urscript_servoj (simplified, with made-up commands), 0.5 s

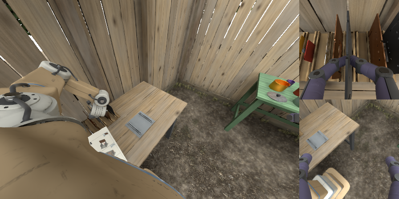R joints 119 50 -60 130 -84 19 -124, 359 -167 616, 50 47 -73, 62 -78 -7, 126, tips 0 -74 146, 0 74 147. L joints 67 71 -120 107 -74 -54 -42, 186 622 174, 1 67 -74, 100 -2 -1, 0, tips 0 7 145, 0 -6 146. Torso joints 701. Base. Head 36 46. Camera 74 51 772, 56 41 -72, 59 -81 0
right: servoj([2.0850, 0.8657, -1.0516, 2.2643, -1.4618, 0.3232, -2.1556])
right: rq_move(0)
right: set_thumb([0.000, -0.074, 0.146])
right: set_index([0.000, 0.074, 0.147])
left: servoj([1.1727, 1.2327, -2.0873, 1.8607, -1.2901, -0.9455, -0.7290])
left: rq_move(255)
left: set_thumb([0.000, 0.007, 0.145])
left: set_index([0.000, -0.006, 0.146])
set_torso([0.701])
set_base([0.000, 0.000, 0.0000])
set_head([0.6268, 0.8017])

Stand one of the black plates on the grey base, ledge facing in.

right: servoj([2.0836, 0.8647, -1.0528, 2.2623, -1.4616, 0.3219, -2.1573])
left: servoj([1.1749, 1.2324, -2.0859, 1.8626, -1.2956, -0.9443, -0.7260])
left: set_thumb([0.000, -0.016, 0.130])
left: set_index([0.000, 0.028, 0.122])
set_base([0.075, -0.015, 0.0993])
